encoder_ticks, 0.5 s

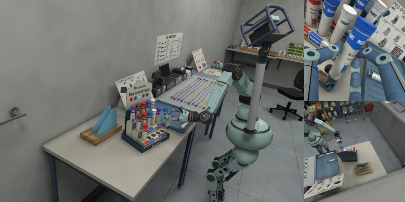R joints -70 44 97 -103 70 -129, 399 509 174, 96 4 -27, 5 -100 2, 18, tips 0 -30 148, 8 7 147, -7 7 147. Torso joints 278. Base. Camera -80 1707 853, 41 -81 -41, -86 -49 11
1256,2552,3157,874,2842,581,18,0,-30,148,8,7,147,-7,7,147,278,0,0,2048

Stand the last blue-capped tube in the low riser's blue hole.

1306,2671,3036,543,2804,667,3,0,-2,136,5,-9,142,-3,-9,140,278,0,0,2048
